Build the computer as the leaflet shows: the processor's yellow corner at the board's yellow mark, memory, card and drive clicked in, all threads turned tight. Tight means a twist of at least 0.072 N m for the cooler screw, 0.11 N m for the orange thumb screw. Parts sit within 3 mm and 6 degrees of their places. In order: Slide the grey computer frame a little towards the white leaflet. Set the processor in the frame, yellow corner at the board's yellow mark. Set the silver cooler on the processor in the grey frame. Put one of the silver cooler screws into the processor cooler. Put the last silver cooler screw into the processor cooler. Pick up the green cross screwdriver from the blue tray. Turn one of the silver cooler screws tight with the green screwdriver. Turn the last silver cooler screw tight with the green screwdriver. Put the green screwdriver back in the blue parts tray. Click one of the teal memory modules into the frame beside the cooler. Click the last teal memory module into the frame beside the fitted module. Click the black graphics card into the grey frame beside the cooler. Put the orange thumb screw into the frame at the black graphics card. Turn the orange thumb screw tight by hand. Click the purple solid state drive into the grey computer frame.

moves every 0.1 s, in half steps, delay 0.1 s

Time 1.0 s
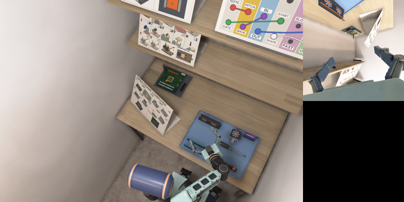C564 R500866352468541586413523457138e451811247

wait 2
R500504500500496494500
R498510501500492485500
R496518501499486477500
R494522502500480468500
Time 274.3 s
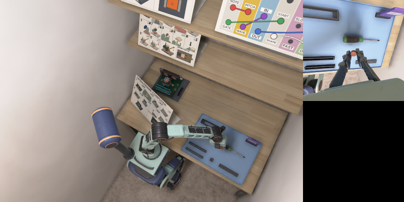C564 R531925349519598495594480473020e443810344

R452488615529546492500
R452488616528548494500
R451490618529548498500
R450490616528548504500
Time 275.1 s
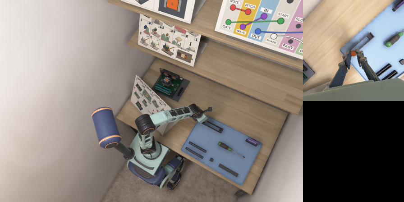C564 R509920401527595515547501412020e425805353

R438492613524554516500
R437494611523554517500
R434494608523554519500
R430494606521552519500
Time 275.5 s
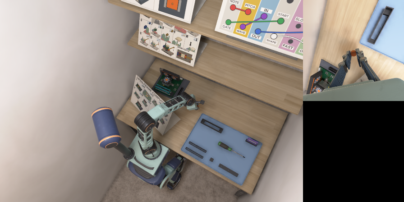C564 R495918425523595521507520402020e425806357

R428494605520552520500
R426496605517552523500e522508532
R425496602512550526500
R423496601507548526500
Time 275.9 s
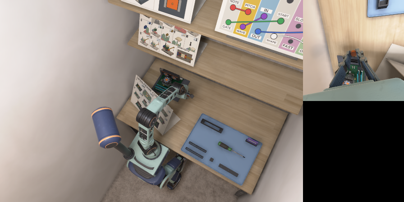C564 R479917448518595525465530411020e428807364

R420498598505546527500
R419498600503546527500
R421498601500544523500
R422498599498542523500
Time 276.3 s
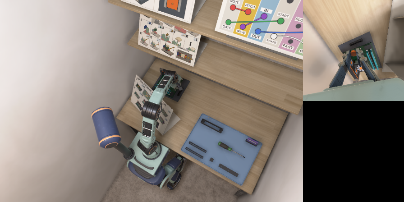C564 R461916470507597523431522431020e432812377

R424498600497540520500
R426500600496538516500
R425502602497534514500
R428502601498530512500
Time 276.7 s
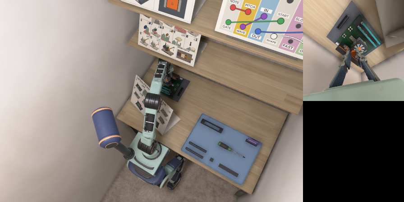C564 R444916493499598518411507456020e432822396

R439504594499524508500e483566579
R447506585502520505500e483564568
R464510561503512503500
R480514535502506501500
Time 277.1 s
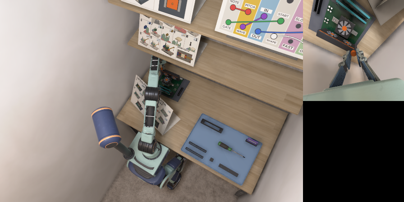C564 R430917513496599516403500474020e428836414

R492508514
R496502505502500501500
hold
hold
